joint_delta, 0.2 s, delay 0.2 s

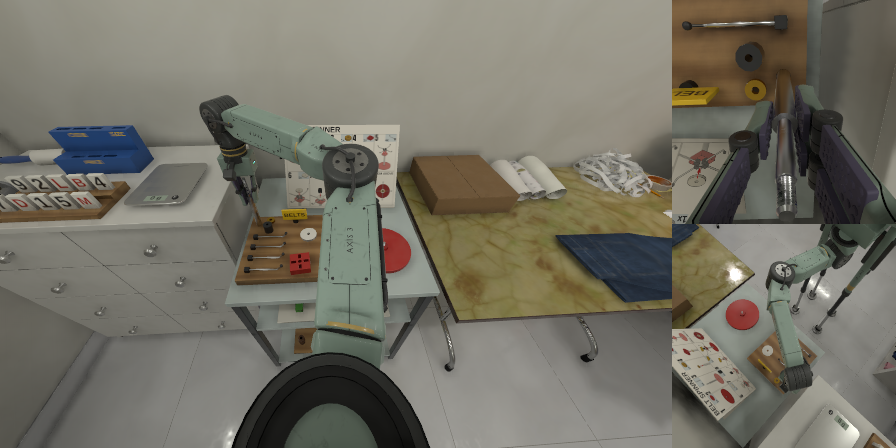R joints 13 103 -90 69 -77 95 -121, 800 235 148, 0 0 -100, 4 100 0, 17. Torso joints 575. Base. Head -3 45. Camera 237 -4 587, 70 -4 -71, -5 -100 0

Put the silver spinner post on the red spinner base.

R499509506497506509499483 B500500500 E501500
